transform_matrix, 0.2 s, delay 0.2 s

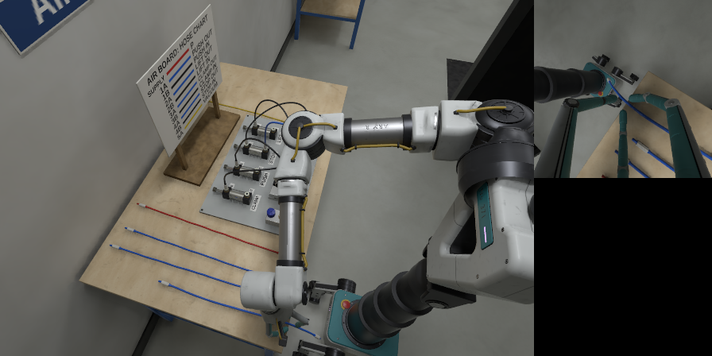R 315 173 876, -29 -1 -96, 96 3 -29, 26, tips 0 -19 200, 17 10 199, -17 10 199. Base. Camera 330 331 1841, 18 -53 -83, -95 -31 -1
matrix: -0.035 0.955 -0.293 0.315 0.999 0.034 -0.009 0.173 0.001 -0.293 -0.956 0.876; gripper: 0.026; thumb: 0.000 -0.019 0.200; index: 0.017 0.010 0.199; middle: -0.017 0.010 0.199
base: 0.000 0.000 0.000

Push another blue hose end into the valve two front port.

matrix: -0.018 0.972 -0.233 0.242 1.000 0.017 -0.006 0.168 -0.002 -0.233 -0.972 0.831; middle: -0.018 0.010 0.199
